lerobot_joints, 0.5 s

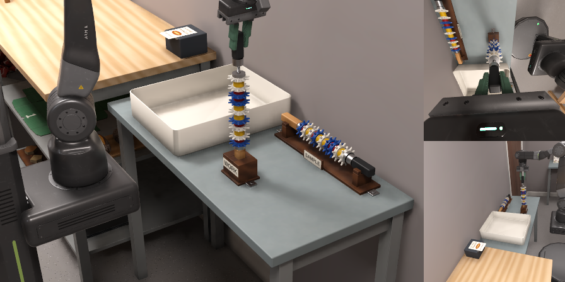R joints 19 17 73 10 93 -110, 456 -159 384, 0 19 -98, -100 -3 0, 24. Torso joints 422. Base. Camera -380 -1478 979, 43 76 -49, 86 -51 -4
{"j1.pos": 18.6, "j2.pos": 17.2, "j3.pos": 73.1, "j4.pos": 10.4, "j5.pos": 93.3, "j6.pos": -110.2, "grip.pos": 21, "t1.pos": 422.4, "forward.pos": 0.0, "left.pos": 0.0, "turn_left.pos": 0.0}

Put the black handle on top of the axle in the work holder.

{"j1.pos": 19.0, "j2.pos": 17.7, "j3.pos": 72.6, "j4.pos": 10.2, "j5.pos": 93.9, "j6.pos": -109.9, "grip.pos": 13, "t1.pos": 422.5, "forward.pos": 0.1, "left.pos": 0.0, "turn_left.pos": 0.0}
